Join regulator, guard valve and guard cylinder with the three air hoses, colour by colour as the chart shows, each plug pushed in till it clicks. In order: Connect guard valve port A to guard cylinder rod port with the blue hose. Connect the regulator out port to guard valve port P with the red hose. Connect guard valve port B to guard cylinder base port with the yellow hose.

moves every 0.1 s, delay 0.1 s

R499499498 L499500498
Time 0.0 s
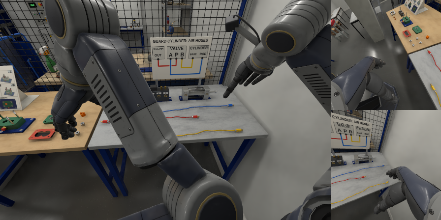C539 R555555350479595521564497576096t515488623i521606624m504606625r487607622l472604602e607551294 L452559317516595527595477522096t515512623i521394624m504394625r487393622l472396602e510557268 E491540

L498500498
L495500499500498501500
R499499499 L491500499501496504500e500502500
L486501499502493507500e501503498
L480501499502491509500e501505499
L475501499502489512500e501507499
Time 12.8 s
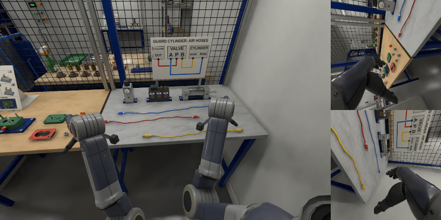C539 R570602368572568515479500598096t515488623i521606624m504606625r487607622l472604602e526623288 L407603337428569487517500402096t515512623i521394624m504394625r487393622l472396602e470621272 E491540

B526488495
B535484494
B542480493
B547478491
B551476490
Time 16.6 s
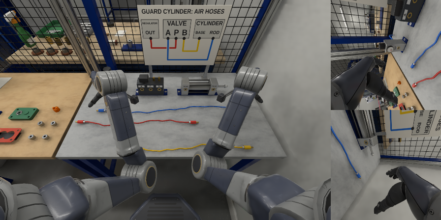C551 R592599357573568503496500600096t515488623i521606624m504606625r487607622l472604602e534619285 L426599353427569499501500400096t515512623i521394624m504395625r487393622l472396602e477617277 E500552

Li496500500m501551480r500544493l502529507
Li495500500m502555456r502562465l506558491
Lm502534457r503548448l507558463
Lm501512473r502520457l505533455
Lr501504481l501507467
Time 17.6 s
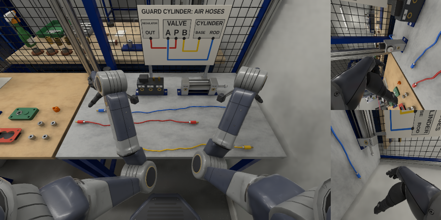C551 R592599357573568503496500600096t515488623i520606624m504598625r488603622l472603603e534619285 L426599353427569499501500400071t515512623i515396624m506456575r490460567l479461561e477617277 E500552

Ri495500500m502445456r502438465l506442491 Lr500500499
Rm502466457r503452448l507442463
Rm501488473r502478458l505467455 Lr500500499
Rl501493467
Rm500499495r500500495l500500489
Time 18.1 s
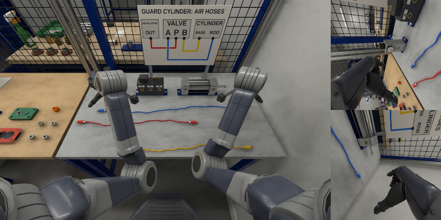C551 R592599357573568503496500600071t515488623i515604624m506544578r490539571l478539565e534619285 L426599353427569499501500400071t515512623i515396624m506456575r490460566l479461560e477617277 E500552

Rt500502501i500498501r500501495l500500495 Lt500498501i500502501
R501504501t500510501i500489501 L499504501t500489501i500511501
R502510504t500512501i500488501 L497510503t500488501i500512501
R504521509t500513501i500488500 L494521508t500487501i500512500
R507531513i500490500 L492531514i500510500
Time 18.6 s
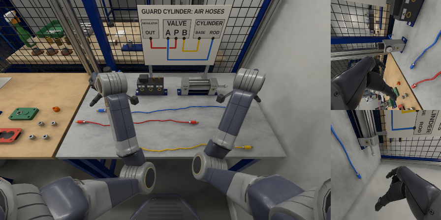C551 R593604359573568503496500600053t515499626i515591626m506544575r490540566l478539560e535620283 L425604355427568499501500400053t515501626i515409626m506456575r490460566l479461560e475619276 E500552

R508539517500501500500t500504499i500489500 L490539517500499500500i500511500
R509543519t500503498i500489500 L489543518t500497498i500511500
R509542518t500508499i500489499 L489542518t500492499i500511500
R509539517501500500500t500510500i500489500 L490539517t500490500i500511500
R506530513t500511500i500495500 L493530512501500500500t500489500i500505500
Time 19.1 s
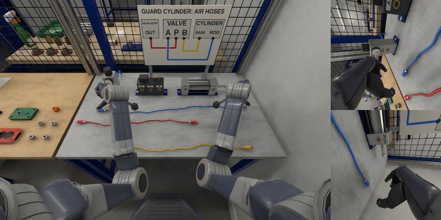C551 R598626369573568502497501600034t515510624i515574625m506544575r490540566l478539560e539623278 L419626365427568498502499400033t515490624i515426626m506456575r490460566l479461560e469623273 E500552

R504519508t500511500i500496500 L496519507t500489500i500505500
R502508503t500510500 L497509503t500490500
Rt500501500i500496500 Lt500499500i500505499
Rt500509498i501486497m500500498r500500498l501501498 Lt500490498i501513497m500500498r500500498l500499498
Rt500503500i500499500m500500499r500500501l501500500 Lt500499500i500501500m500500499r500500499l500499500
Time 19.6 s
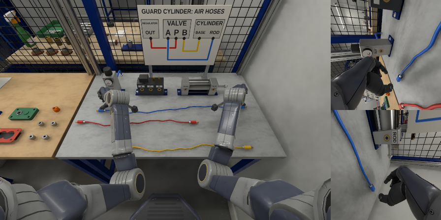C551 R599631372573568502497500600019t515521624i516566625m506544574r490540565l478539559e540624278 L418631367427568498503500400018t515479624i516435625m506456574r490460566l479461559e467624272 E500552

Rt501512498i501492498m500500499r500500499l501500499 Lt500490498i500506498m500500499r500500499l500500499
R500500499t500499501i499507502m500500501r500500501l500500501 Lt500501501i499493501m500500501r500500501l500500501
Ri499505501
L501499499
hold
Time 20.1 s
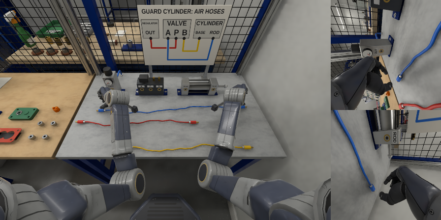C551 R599631372573568502497500600016t515525624i515568626m506544574r490540566l479539559e540624278 L418631367427568498502500400016t515475625i515432625m506456574r490460566l478461560e467624272 E500552

hold
hold
R501502499 L498502499
R503506499 L496506499e502499500
R507511499 L492512498
R509515499 L491516499
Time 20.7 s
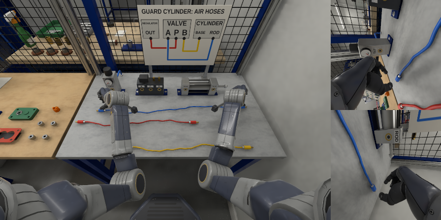C551 R601634372573568502497500600017t515524625i515569626m506544574r490540566l479539560e540624277 L417634367427568498502500400017t515476625i515431625m506456574r490460566l478461560e468624271 E500552

R508516499 L490517498
R506515500 L492516498
R504513499 L495513499
R502511499 L498510499
R501507499 L499508499
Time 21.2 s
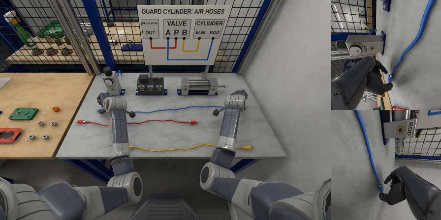C551 R604642372573568502497500600017t515524625i515569626m506544574r490540566l479539560e542625275 L414642367427568498502500400017t515476625i515431625m506456574r490460566l478461560e465626269 E500552

R500504499 L499505499
R500502499
hold
hold
Rt500506500i500496500 Lt500494500i500503500
Ri500495500 Lt500493500i500504500
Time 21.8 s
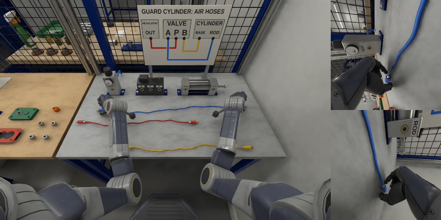C551 R604644372573568502497500600017t515524625i515569626m506544574r490540566l479539560e542626275 L413644367427568498502500400017t515476625i515431625m506456574r490460566l478461560e465626269 E500552

Rt500506500i500495500
Rt500505500i500494500 Lt500495500i500504500
Rt500505500i500494500 L500500499t500495500i500504500
Rt500505500i501494500 Lt500495500i500504500
Rt500504499i501495499 Lt500499500i500501500
